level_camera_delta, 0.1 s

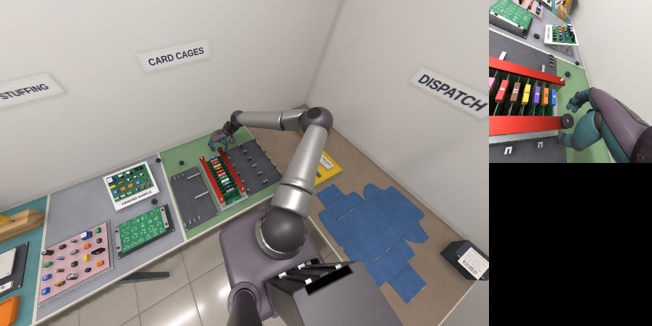R -141 726 572, 0 100 0, -100 0 1, 48, tips 15 14 124, 24 77 125, 6 79 125, -10 41 61, -22 40 56. Base. Camera 825, 0 84 55, 100 0 0

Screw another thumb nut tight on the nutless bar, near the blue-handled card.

R500500500500500500498t500502501i501500500m500499500r500501502l501500504 B500500500
